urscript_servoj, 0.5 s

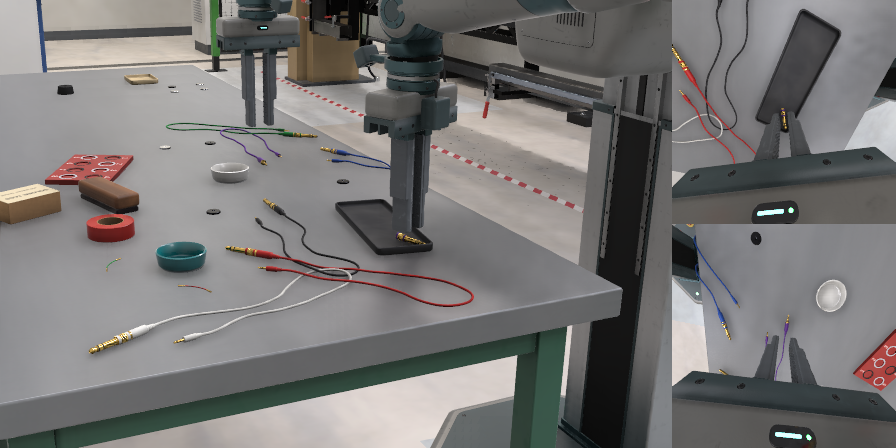R joints 88 48 -93 116 -93 86 -21, 540 -235 74, 0 0 -100, 100 -2 0, 20. L joints 93 48 -107 121 -96 76 8, 509 236 34, 0 0 -100, -91 -42 0, 15. Torso joints 704. Base. Camera 1033 1187 387, -39 -87 -32, -91 40 1
servoj([1.5390, 0.8364, -1.6266, 2.0252, -1.6265, 1.5064, -0.3615]) # right
rq_move(215) # right
servoj([1.6287, 0.8426, -1.8693, 2.1121, -1.6742, 1.3315, 0.1443]) # left
rq_move(225) # left
set_torso([0.704])
set_base([0.000, 0.000, 0.0000])

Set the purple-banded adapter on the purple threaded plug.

servoj([1.5373, 0.8364, -1.6274, 2.0256, -1.6283, 1.5051, -0.3610]) # right
servoj([1.6088, 0.8158, -1.8958, 2.0959, -1.7114, 1.2999, 0.1544]) # left
set_torso([0.705])
set_base([0.000, 0.000, -0.0001])
